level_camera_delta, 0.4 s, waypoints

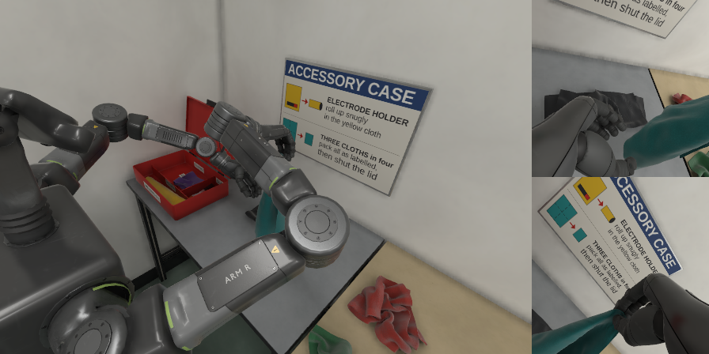R 60 352 634, 46 88 10, 56 -37 74, 0, tips 15 48 121, 20 57 126, 4 52 124, -13 49 122, -28 52 109. L -18 537 710, 42 53 -74, -69 -35 -64, 39, tips 15 -20 125, 21 -74 126, 4 -74 125, -12 -74 122, -28 -77 109. Base. Camera 1559, 3 55 83, 100 -5 0

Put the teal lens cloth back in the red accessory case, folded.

R499500501t503514493i500484494m500496498r500500500l500501500 L480486529520506465501t500501500i500500500m500500500r500500500l500500500 B500500500
